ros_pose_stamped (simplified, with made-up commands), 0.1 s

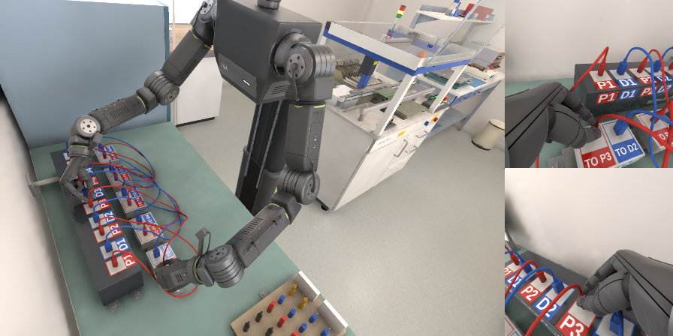R 578 -7 124, -21 67 -71, 97 26 -4, 0, tips 12 30 105, 14 45 105, 6 37 53, -8 36 47, -19 35 43. L 478 264 77, -8 -72 -69, -99 1 11, 0, tips 12 -31 104, 14 -46 105, 6 -37 53, -9 -36 47, -18 -35 43. Base. Camera 611 612 743, -56 -53 -64, -77 61 18
right_pose: {position: {x: 0.5784, y: -0.0065, z: 0.1244}, orientation: {x: -0.570, y: -0.728, z: -0.217, w: 0.313}}
right_gripper: {position: 0.0000}
right_thumb: {thumb_x: 0.0121, thumb_y: 0.0302, thumb_z: 0.1046}
right_index: {index_x: 0.0137, index_y: 0.0453, index_z: 0.1055}
right_middle: {middle_x: 0.0056, middle_y: 0.0374, middle_z: 0.0530}
right_ring: {ring_x: -0.0082, ring_y: 0.0361, ring_z: 0.0472}
right_little: {little_x: -0.0187, little_y: 0.0352, little_z: 0.0432}
left_pose: {position: {x: 0.4775, y: 0.2636, z: 0.0773}, orientation: {x: 0.663, y: -0.636, z: 0.240, w: 0.315}}
left_gripper: {position: 0.0000}
left_thumb: {thumb_x: 0.0124, thumb_y: -0.0306, thumb_z: 0.1044}
left_index: {index_x: 0.0141, index_y: -0.0456, index_z: 0.1051}
left_middle: {middle_x: 0.0058, middle_y: -0.0374, middle_z: 0.0532}
left_ring: {ring_x: -0.0088, ring_y: -0.0357, ring_z: 0.0472}
left_little: {little_x: -0.0183, little_y: -0.0346, little_z: 0.0431}
base: {forward: 0.0000, left: 0.0000, turn_left: 0.000}

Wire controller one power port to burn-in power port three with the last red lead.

right_pose: {position: {x: 0.5783, y: -0.0066, z: 0.1153}, orientation: {x: -0.571, y: -0.728, z: -0.215, w: 0.313}}
right_thumb: {thumb_x: 0.0133, thumb_y: 0.0450, thumb_z: 0.0993}
right_index: {index_x: 0.0160, index_y: 0.0311, index_z: 0.0997}
right_middle: {middle_x: 0.0056, middle_y: 0.0375, middle_z: 0.0529}
right_ring: {ring_x: -0.0082, ring_y: 0.0362, ring_z: 0.0469}
right_little: {little_x: -0.0183, little_y: 0.0345, little_z: 0.0440}
left_pose: {position: {x: 0.4769, y: 0.2634, z: 0.0692}, orientation: {x: 0.663, y: -0.636, z: 0.237, w: 0.315}}
left_thumb: {thumb_x: 0.0139, thumb_y: -0.0455, thumb_z: 0.0992}
left_index: {index_x: 0.0161, index_y: -0.0325, index_z: 0.0996}
left_middle: {middle_x: 0.0057, middle_y: -0.0374, middle_z: 0.0536}
left_ring: {ring_x: -0.0089, ring_y: -0.0359, ring_z: 0.0469}
left_little: {little_x: -0.0177, little_y: -0.0348, little_z: 0.0438}
